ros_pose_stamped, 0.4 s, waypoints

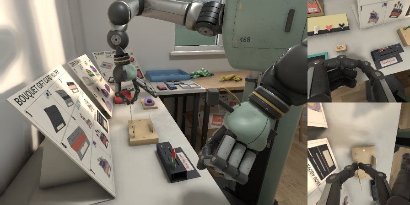R 429 -342 121, -11 6 -99, -85 51 13, 0, tips 0 -10 145, 23 100 131, 0 5 146, -23 101 131. L 526 66 118, 40 -43 -81, -73 -69 0, 0, tips 0 0 145, 23 -11 108, 0 -12 108, -23 -11 108. Base. Camera 788 216 355, -61 -71 -35, -75 66 -1
right_pose: {position: {x: 0.4291, y: -0.3416, z: 0.1206}, orientation: {x: 0.492, y: -0.868, z: -0.054, w: 0.035}}
right_gripper: {position: 0.0000}
right_thumb: {thumb_x: 0.0000, thumb_y: -0.0102, thumb_z: 0.1445}
right_index: {index_x: 0.0230, index_y: 0.1003, index_z: 0.1311}
right_middle: {middle_x: 0.0000, middle_y: 0.0046, middle_z: 0.1461}
right_ring: {ring_x: -0.0230, ring_y: 0.1005, ring_z: 0.1311}
left_pose: {position: {x: 0.5257, y: 0.0656, z: 0.1184}, orientation: {x: 0.874, y: -0.377, z: 0.282, w: 0.122}}
left_gripper: {position: 0.0000}
left_thumb: {thumb_x: 0.0000, thumb_y: 0.0001, thumb_z: 0.1448}
left_index: {index_x: 0.0230, index_y: -0.0112, index_z: 0.1085}
left_middle: {middle_x: 0.0000, middle_y: -0.0115, middle_z: 0.1079}
left_ring: {ring_x: -0.0230, ring_y: -0.0112, ring_z: 0.1084}
base: {forward: 0.0000, left: 0.0000, turn_left: 0.000}

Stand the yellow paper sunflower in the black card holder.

right_pose: {position: {x: 0.4127, y: -0.3227, z: 0.1558}, orientation: {x: 0.492, y: -0.868, z: -0.054, w: 0.035}}
right_thumb: {thumb_x: 0.0000, thumb_y: -0.0015, thumb_z: 0.1408}
right_index: {index_x: 0.0230, index_y: 0.0896, index_z: 0.1391}
right_middle: {middle_x: 0.0000, middle_y: -0.0086, middle_z: 0.1393}
right_ring: {ring_x: -0.0230, ring_y: 0.0897, ring_z: 0.1391}
left_pose: {position: {x: 0.5256, y: 0.0656, z: 0.1185}, orientation: {x: 0.873, y: -0.377, z: 0.283, w: 0.122}}
left_thumb: {thumb_x: 0.0000, thumb_y: 0.0002, thumb_z: 0.1447}
left_index: {index_x: 0.0230, index_y: -0.0113, index_z: 0.1086}
left_middle: {middle_x: 0.0000, middle_y: -0.0114, middle_z: 0.1077}
left_ring: {ring_x: -0.0230, ring_y: -0.0113, ring_z: 0.1086}
base: {forward: -0.0001, left: 0.0000, turn_left: 0.000}
